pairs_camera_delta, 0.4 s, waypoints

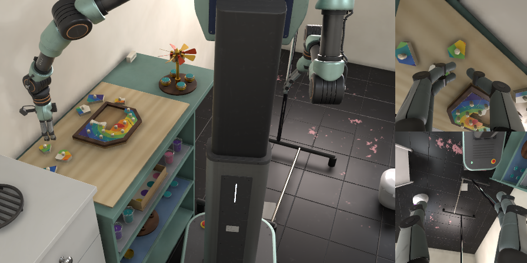R 414 -161 1767, -1 78 63, -100 -7 7, 126, tips 0 -75 146, 12 74 147, -12 74 147. L -544 9 1693, 0 78 63, -19 -62 76, 19, tips 0 19 146, 12 -17 147, -12 -17 147. Base. Camera 1955, 1 -78 -63

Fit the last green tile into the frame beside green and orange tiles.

R: position x=+0 y=+0 z=+0 | L: position x=-22 y=+21 z=-2 rotation rx=+0.6 ry=-7.1 rz=-5.3 grip=+1 thumb thumb_x=+0 thumb_y=+0 thumb_z=+0 index index_x=+0 index_y=+0 index_z=+0 middle middle_x=+0 middle_y=+1 middle_z=+0 | base forward=+0 left=+0 turn_left=+0.0
